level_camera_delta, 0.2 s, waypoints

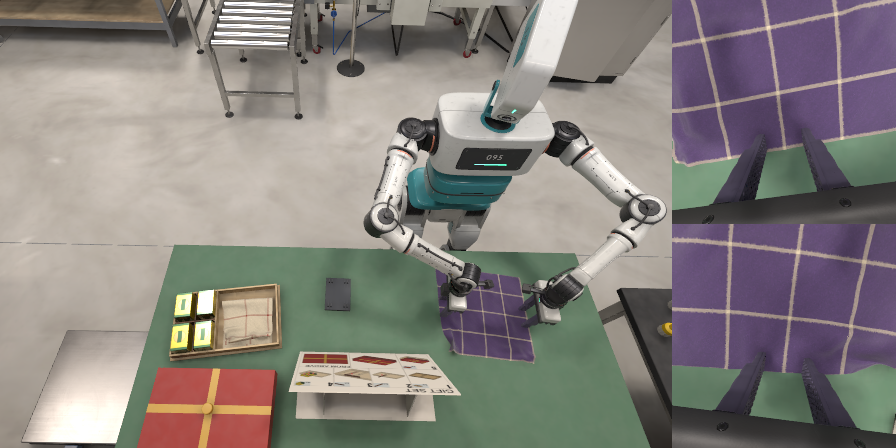R 403 1204 426, 0 100 0, -13 0 -99, 50. L 680 1204 391, 0 100 0, 13 0 99, 48. Base. Camera 2017, 2 84 53, 100 -2 0

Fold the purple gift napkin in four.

R500504500500500500501 L500503500500500500500 B500500500
